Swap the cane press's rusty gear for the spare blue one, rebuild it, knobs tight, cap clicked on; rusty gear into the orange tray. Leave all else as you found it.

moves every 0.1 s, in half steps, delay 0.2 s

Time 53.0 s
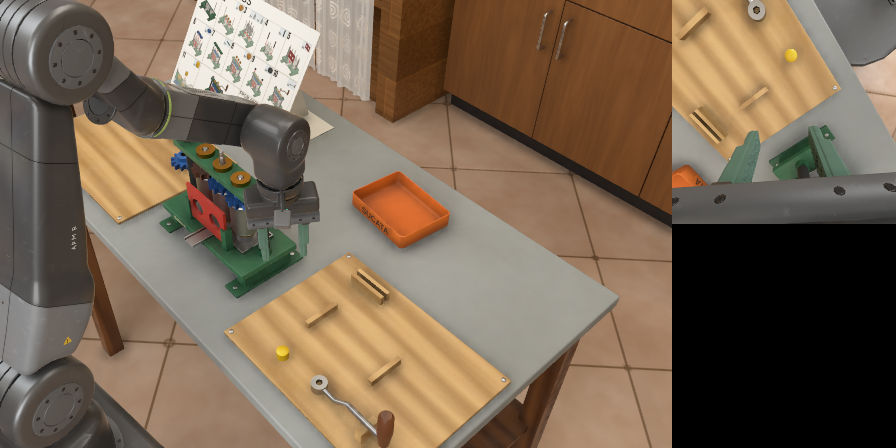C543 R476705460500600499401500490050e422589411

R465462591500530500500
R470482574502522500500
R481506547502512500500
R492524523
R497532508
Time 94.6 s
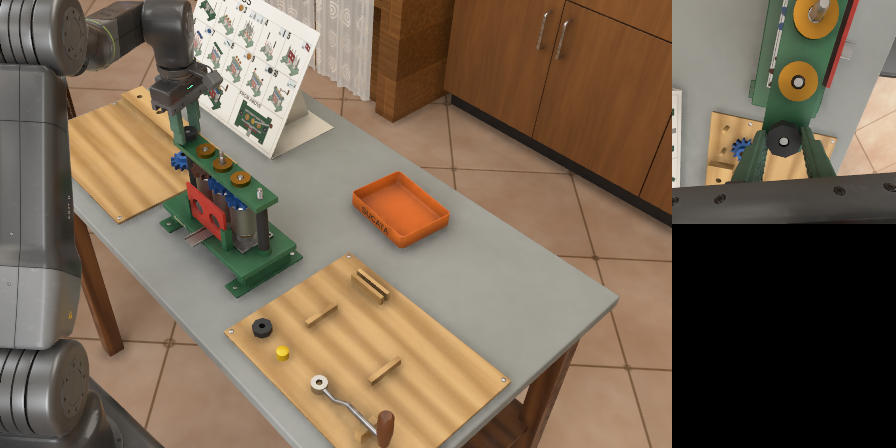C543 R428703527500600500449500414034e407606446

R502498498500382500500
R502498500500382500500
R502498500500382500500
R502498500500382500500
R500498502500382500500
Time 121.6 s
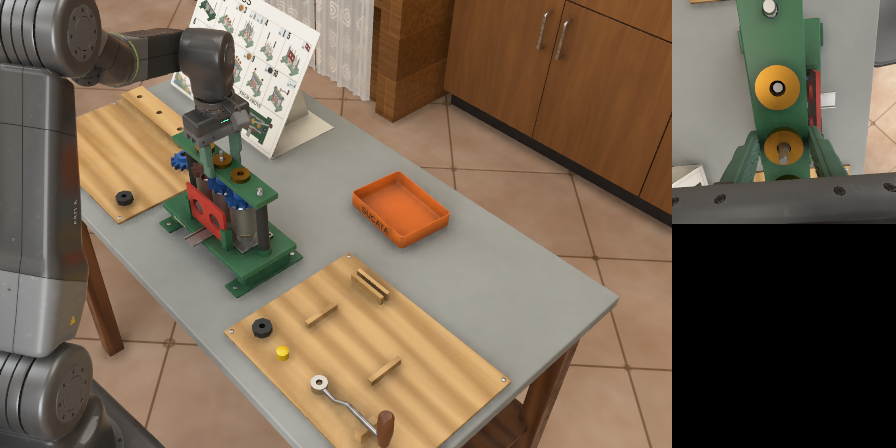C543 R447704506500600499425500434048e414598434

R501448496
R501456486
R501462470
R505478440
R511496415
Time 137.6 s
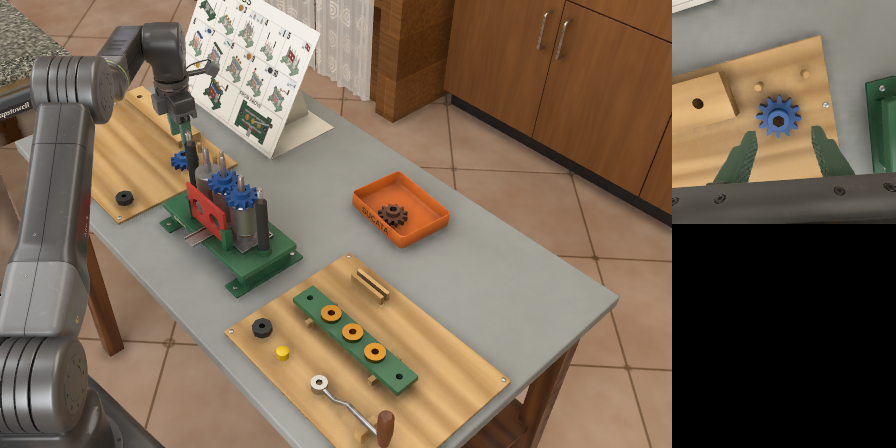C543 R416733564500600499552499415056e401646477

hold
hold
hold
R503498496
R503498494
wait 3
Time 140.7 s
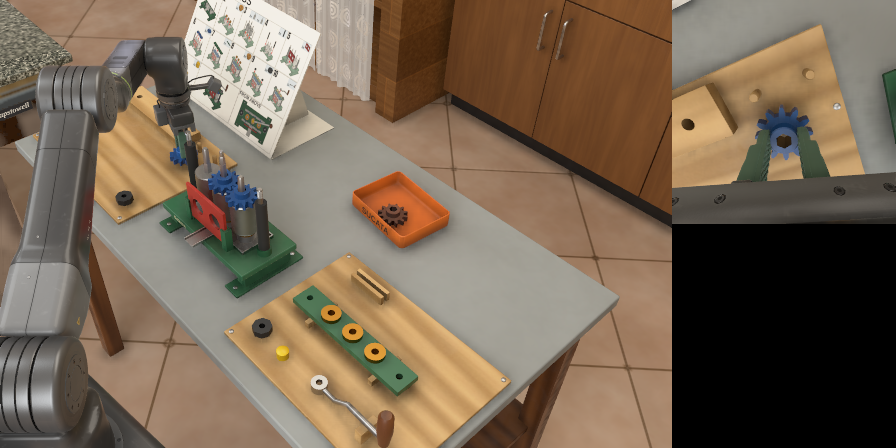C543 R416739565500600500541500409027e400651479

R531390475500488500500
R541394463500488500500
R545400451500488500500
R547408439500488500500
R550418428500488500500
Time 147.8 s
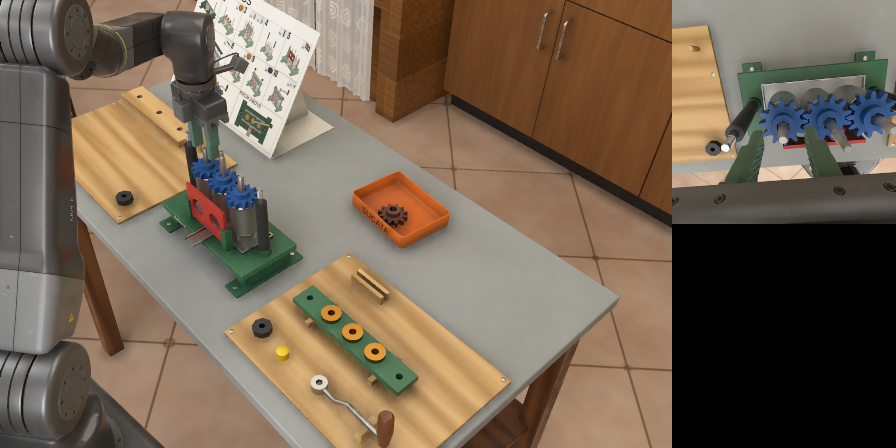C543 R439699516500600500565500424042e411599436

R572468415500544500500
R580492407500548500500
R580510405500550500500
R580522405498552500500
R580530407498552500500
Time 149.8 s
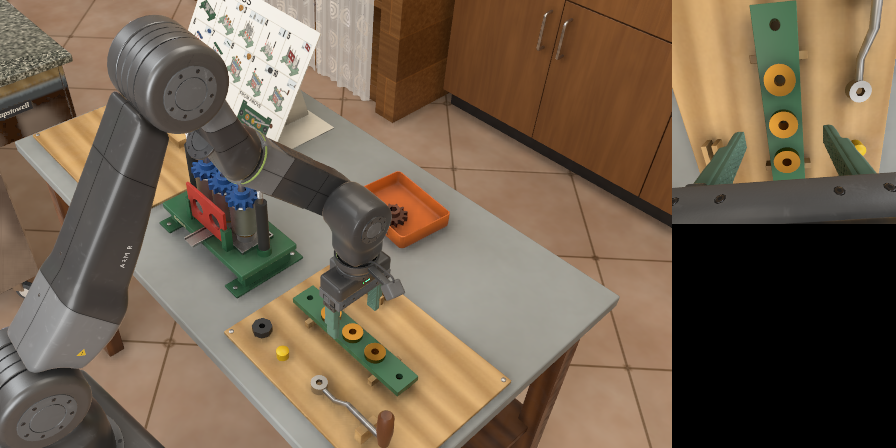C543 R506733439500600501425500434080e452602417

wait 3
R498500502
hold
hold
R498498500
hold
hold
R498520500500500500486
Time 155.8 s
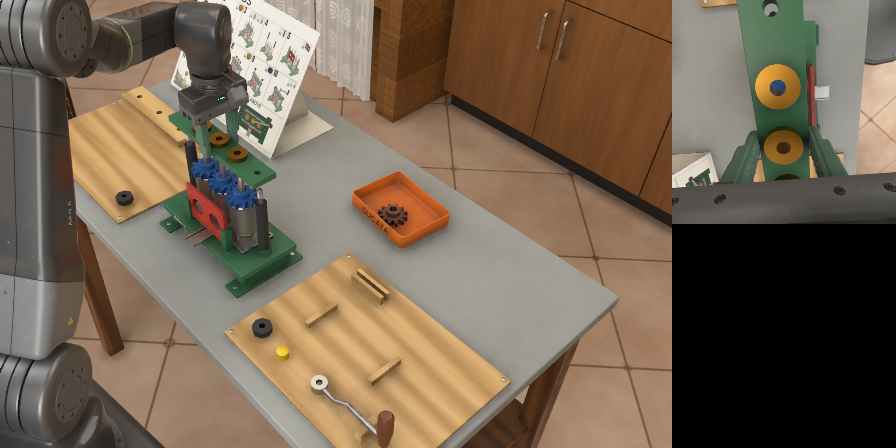C543 R447694507500600500425500434048e413595430

hold
hold
R503492494
hold
hold
hold
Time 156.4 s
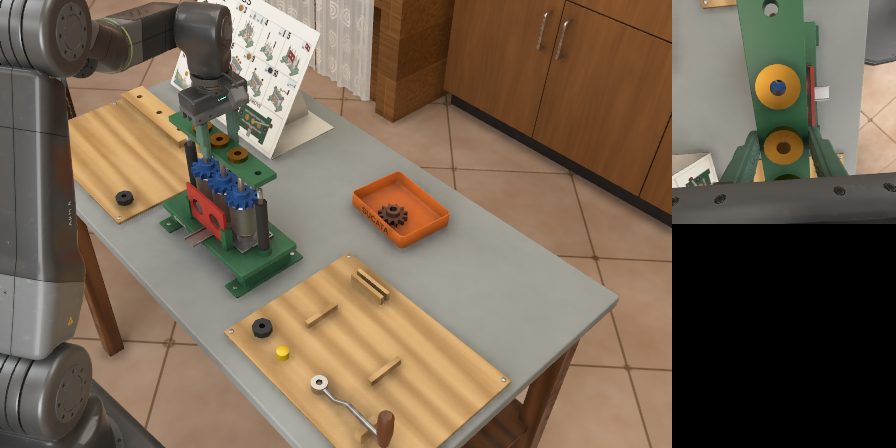C543 R447694506500600500425500434048e413595430

hold
R501494496
R501496496
R500500498
R498502498
R499502496
R501500496
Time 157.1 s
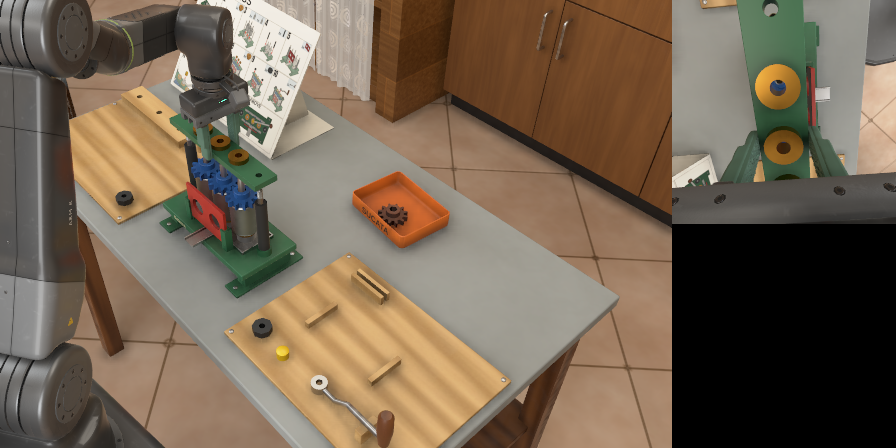C543 R447696506500600500425500434048e414596430

R500500498
R500502498
R501502496
R501502496
R499502496
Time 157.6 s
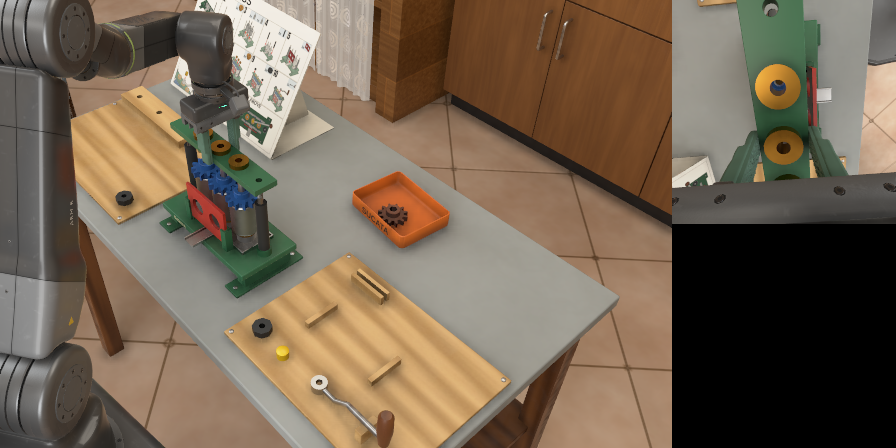C543 R447698506500600500425500434048e414596431

R498502498
R500502498
R501502496
hold
hold
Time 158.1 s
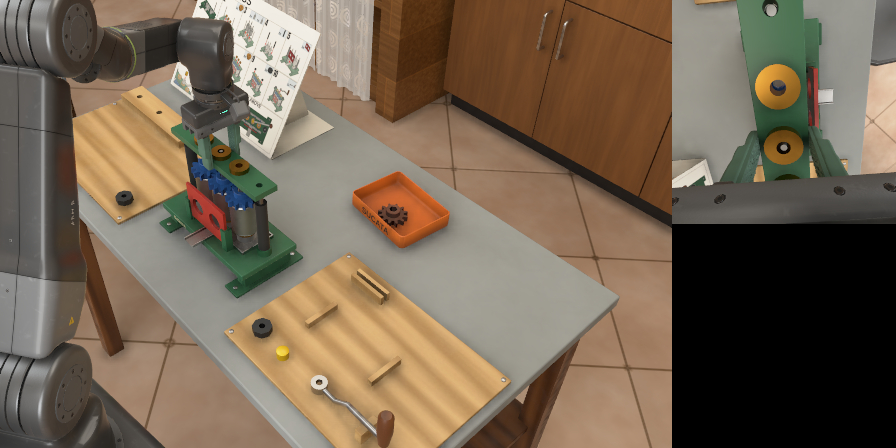C543 R447701506500600500425500434048e414597432

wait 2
R500492498
R500494498
R500496498
R500498498
R500500498
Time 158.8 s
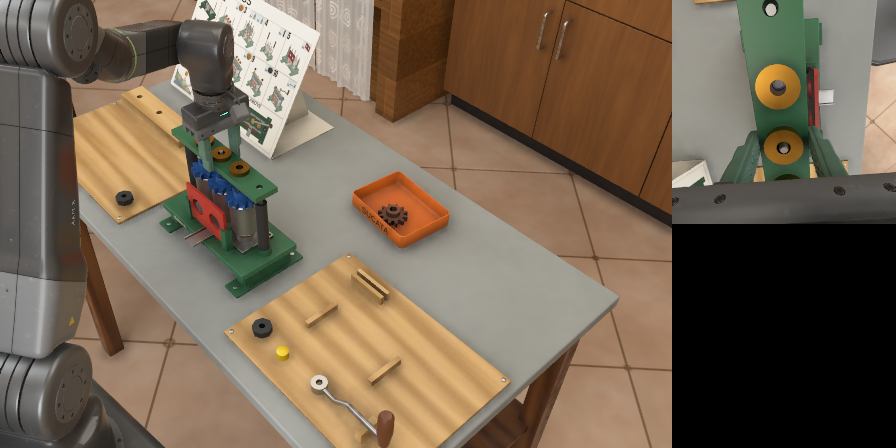C543 R447702506500600500425500434048e414597433

R500502498
R500500498
R500498498
R501498496
hold
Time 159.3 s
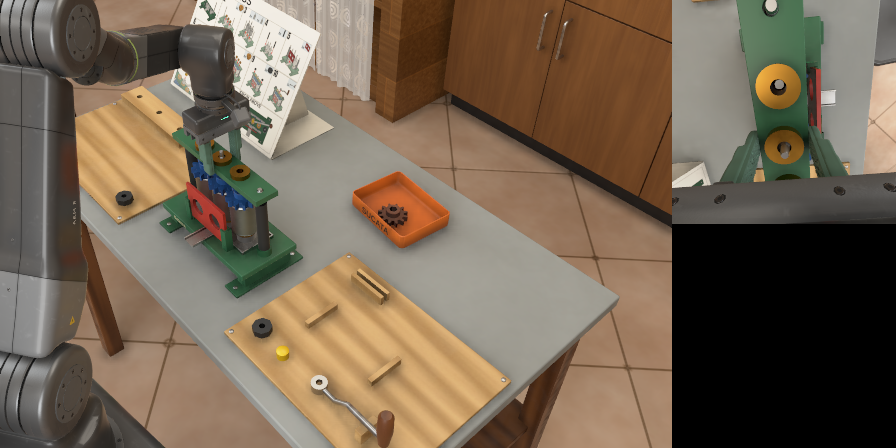C543 R447704507500600500425500434048e414598434

R500494498
R500494498
R501496496
R499496496
hold
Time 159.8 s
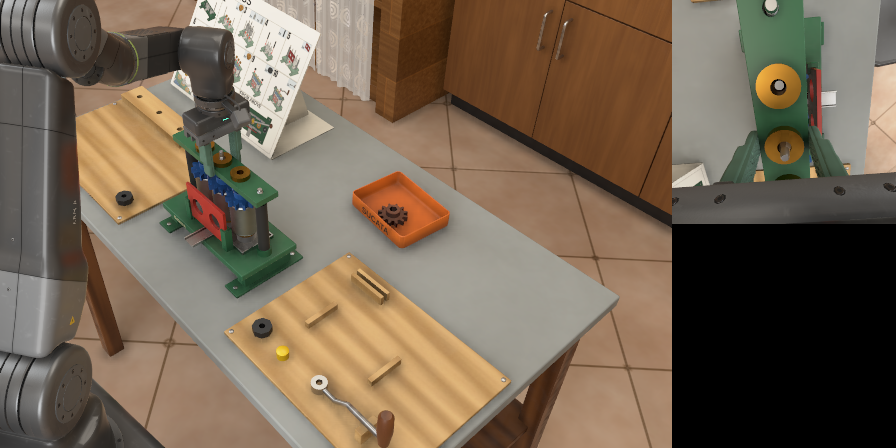C543 R447705507500600500425500434048e414598434

R498494498
R500494498
R500496498
R500498498
R501498496
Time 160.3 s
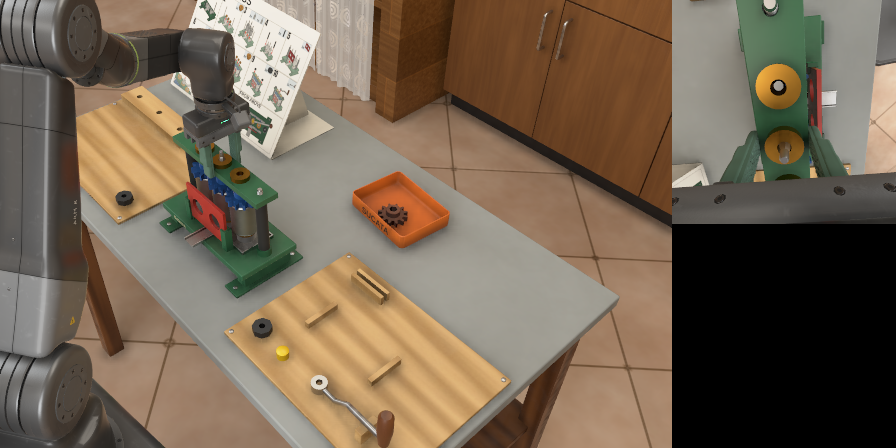C543 R447706507500600500425500434048e414598434

R501500496
R501502496
R500502498
hold
hold
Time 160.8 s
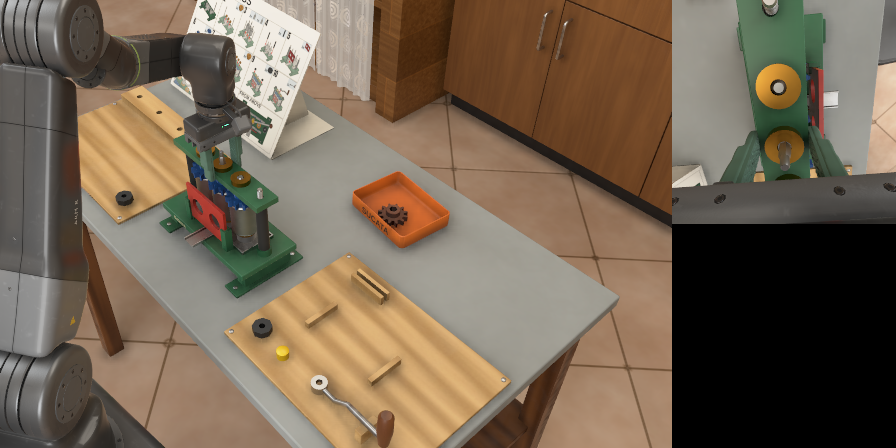C543 R447708507500600501425500434048e415599435

R500492498500500500500
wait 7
R500492498500500500518
R500498498
hold
hold
R499500496
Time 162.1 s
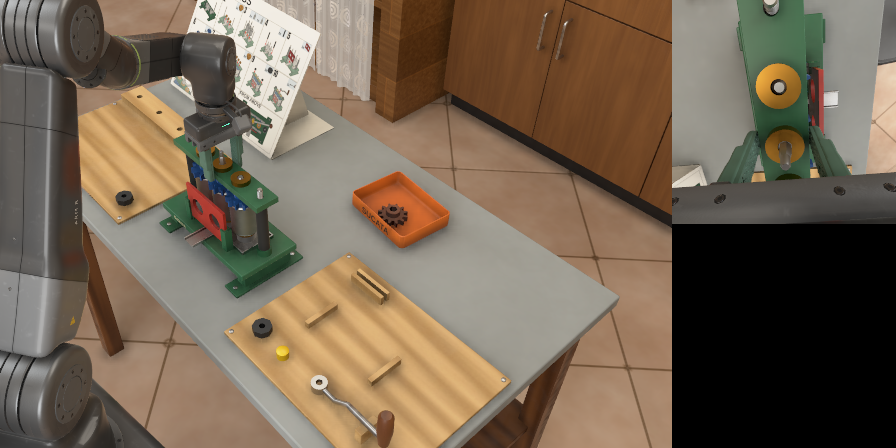C543 R447707507500600501425500434062e415599435

R499492496
R499478496
R494462499500496498500
R487450504500492498500
R463450516500470500500
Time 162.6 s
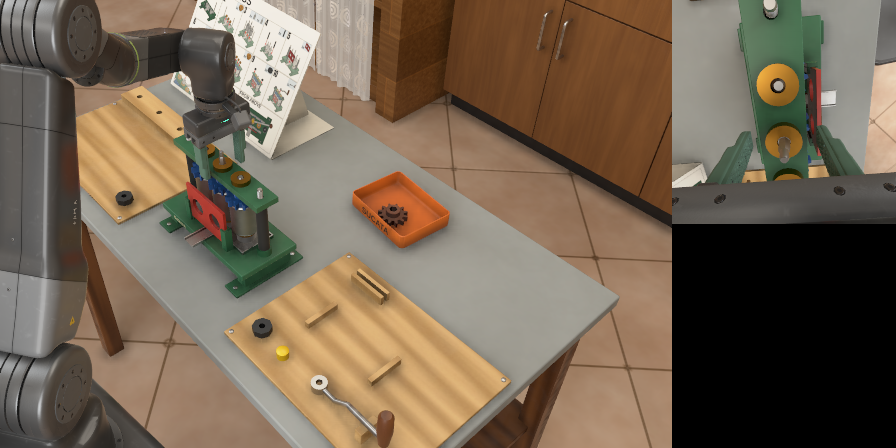C543 R447704506500600500425500434066e415598434

R432460528498438500500
R410474537498414500500
R403490540500404500500
R403504542502400502500
R403516540500398502500
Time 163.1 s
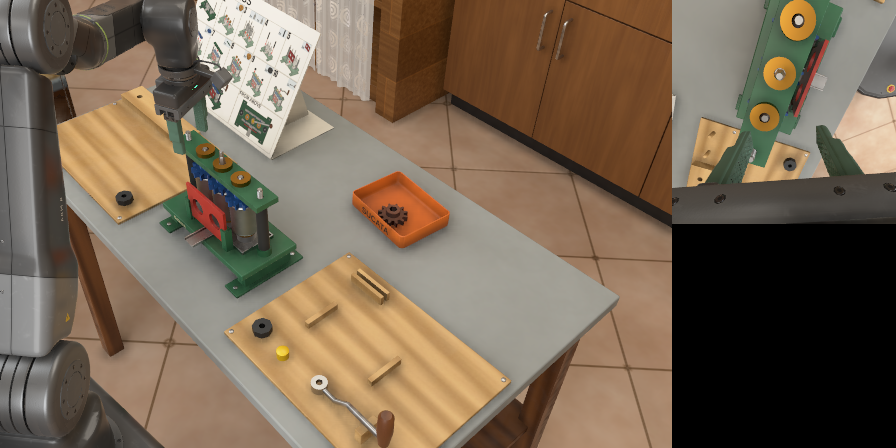C543 R431694514501600500469500405066e408596433

R408528538500398500500
R412540537500398500500
R419554534500398502500
R426566529502398502500
R439578524502398502500
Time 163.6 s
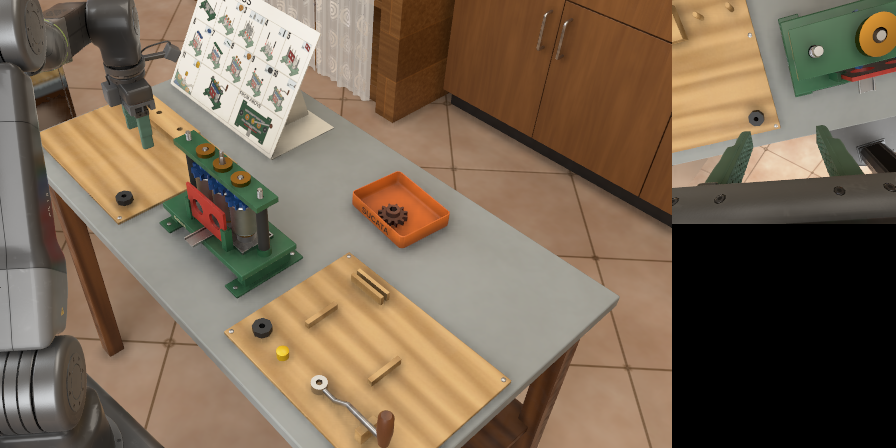C543 R405702525501600499562499422066e397602441

R452588520500400500500
R465592514500408500500
R478588508502418500500
R489570502502442500500
R496548499500472500500
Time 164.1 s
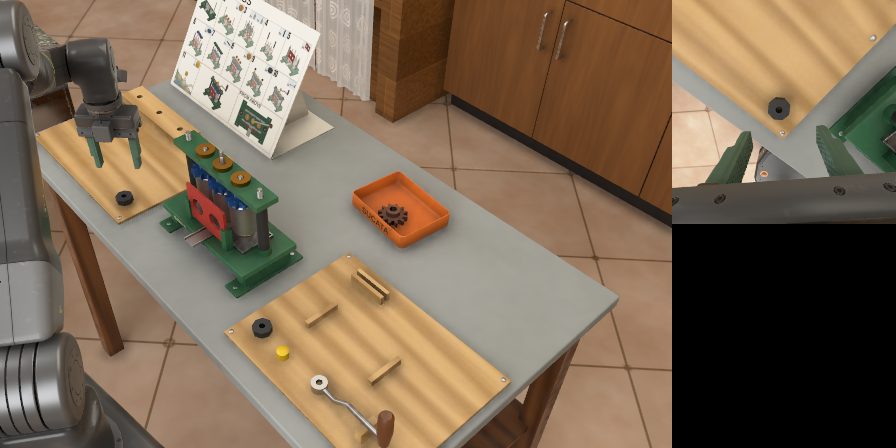C543 R390729532500600500599500510066e387616456

R498526498500490500500
hold
hold
hold
hold
R500520498500500500484
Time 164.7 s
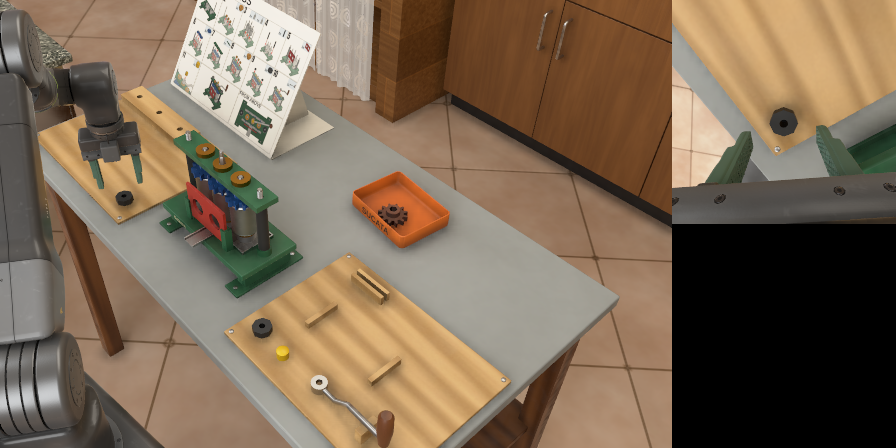C543 R389736532500600500597500524066e386619459

R500542498
R500548498
R500540498
R500528498
R500514498
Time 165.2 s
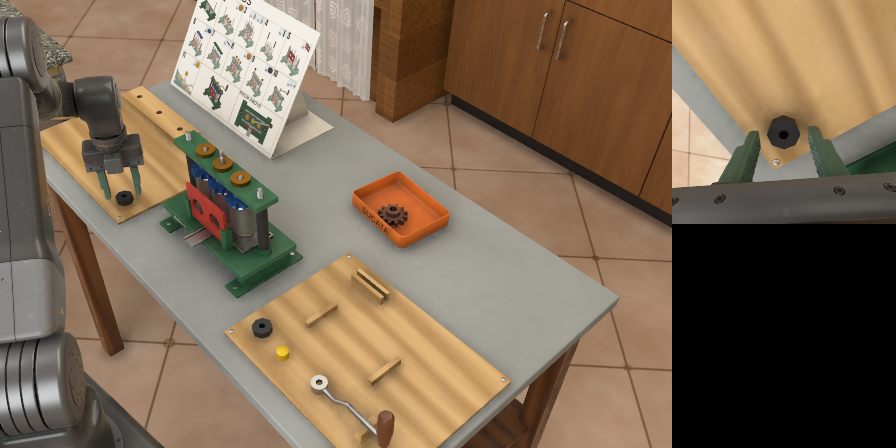C543 R389744532500600499597500524050e386623462

R500504498
hold
R500498498502500500460
R498498498502500500460
R499498496500500500460
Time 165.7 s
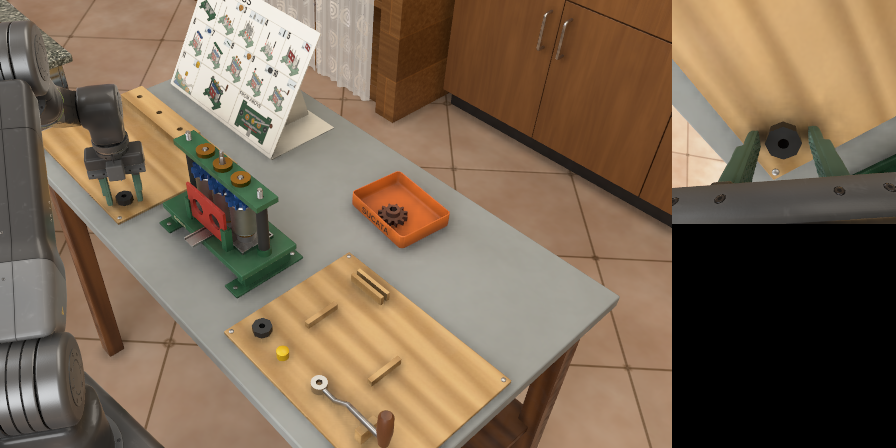C543 R389748532500600500597500524050e386626464

hold
R500498498500500500465
hold
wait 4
R500478498500498500500
R500456498500492500500
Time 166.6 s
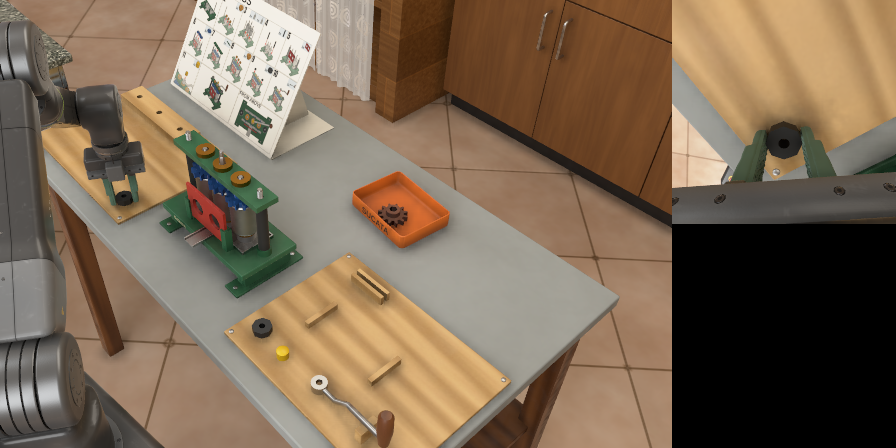C543 R389748532500600500597500524034e386626464

R502430498500466500500
R505410497500436500500
R509400496500412500500
R513398494500400500500
R519400495500396500500
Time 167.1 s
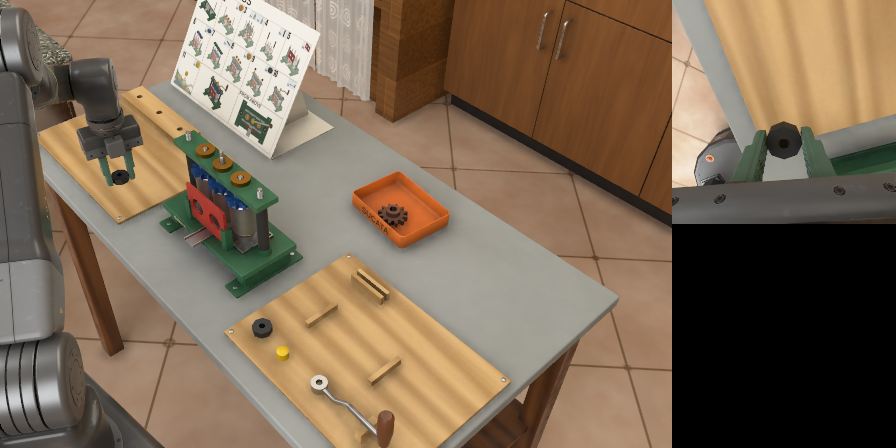C543 R390731532500600500583500556034e387618458

R527400497500394500500
R536404494500394500500
R546410492500394500500
R561420491500394500500
R573434489500394500500
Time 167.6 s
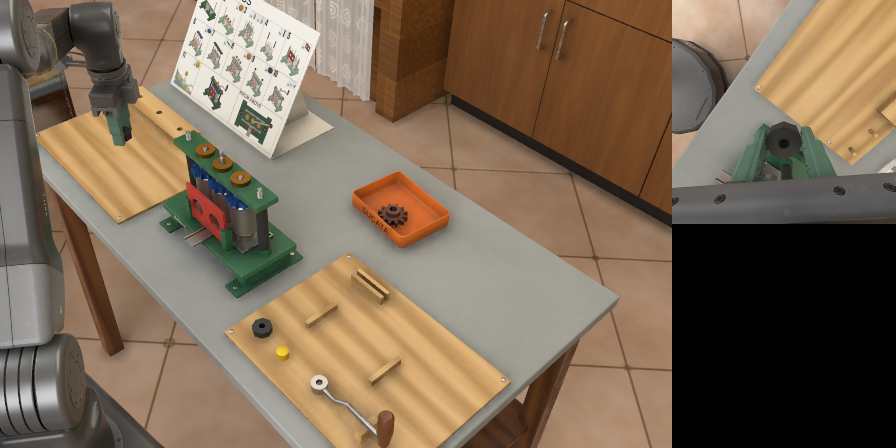C543 R398704531500600500497500600034e392607447

R586454487500394500500
R592474486500396498500
R590500488500410498500
R577522488500430500500
R548532490500460500500
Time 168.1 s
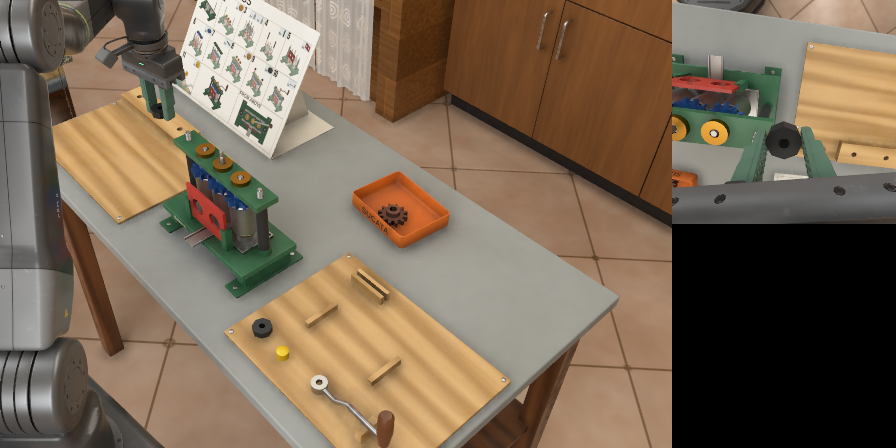C543 R420691528500600500415500552034e402603442

R519526495
R503514496
hold
hold
hold
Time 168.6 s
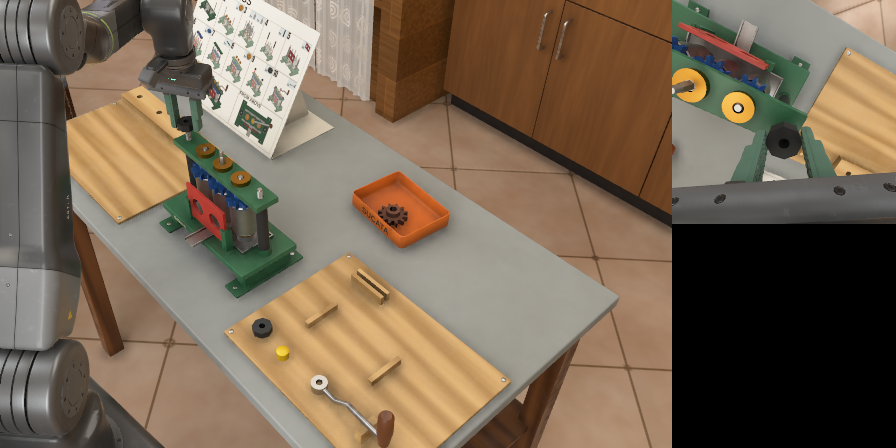C543 R429698527500600500404500529034e407604444

hold
R500500498
R500504498
R500506498
R501506496
R501506496
R500508498
R498508498
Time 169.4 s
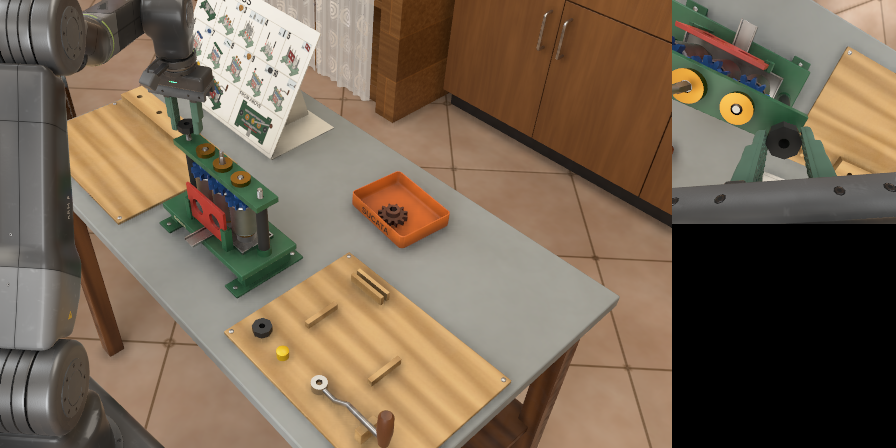C543 R429699527500600500404500529034e407605445

R498508498
R500506498
R501504496
hold
hold
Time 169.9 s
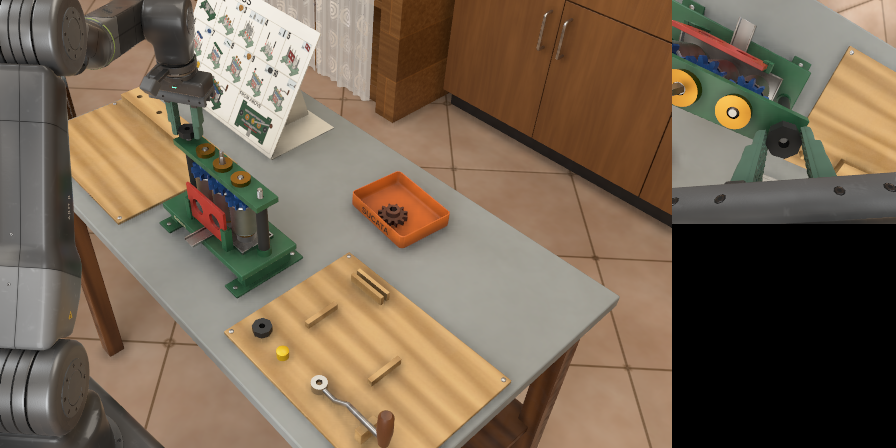C543 R429702527500600500404500529034e407605446

R501502496500548500500
R501500496500598500500
R498500498500616500500
R498500498500618500500
R498500498500618500500
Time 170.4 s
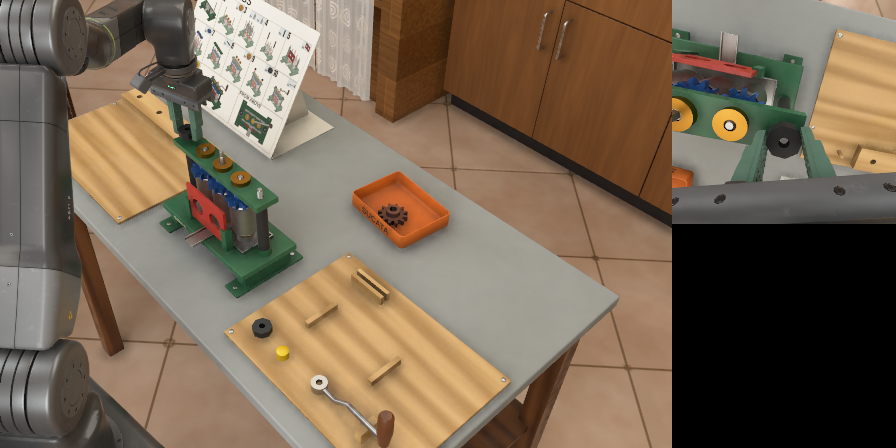C543 R429702527500600500428500570034e407605446

R498500498500618500500
R498500498500618500500
R498500498500618500500
R498500498500618500500
R498500498500618500500
